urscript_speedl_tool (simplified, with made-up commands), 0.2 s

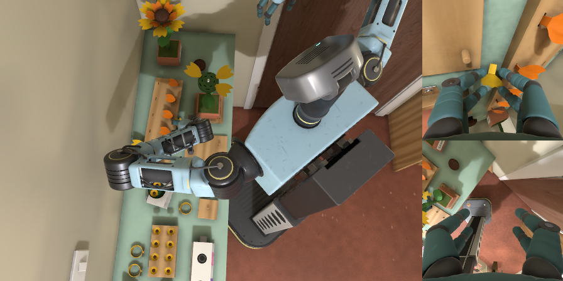R 206 931 724, -1 100 1, 79 0 61, 74, tips 19 -45 131, 19 45 131, -19 45 131, -19 -45 131. L -107 1256 446, -37 86 36, -93 -36 -10, 18, tips 19 17 131, 19 -17 131, -19 -17 131, -19 18 131. Base. Camera 1284, 0 95 30, 100 0 0

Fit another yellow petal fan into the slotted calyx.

right: speedl(in_tool([0.000, 0.000, 0.000, 0.00, 0.00, 0.00]), a=5)
right: rq_move(84)
right: set_thumb([0.000, 0.000, 0.000])
right: set_index([0.000, 0.000, 0.000])
right: set_middle([0.000, 0.000, 0.000])
right: set_ring([0.000, 0.000, 0.000])
left: speedl(in_tool([0.000, 0.000, 0.000, 0.00, 0.00, 0.00]), a=5)
left: rq_move(226)
left: set_thumb([0.000, -0.023, 0.000])
left: set_index([0.000, 0.024, -0.001])
left: set_middle([0.000, 0.020, 0.000])
left: set_ring([0.000, -0.019, -0.001])
set_base([0.000, 0.000, 0.00])
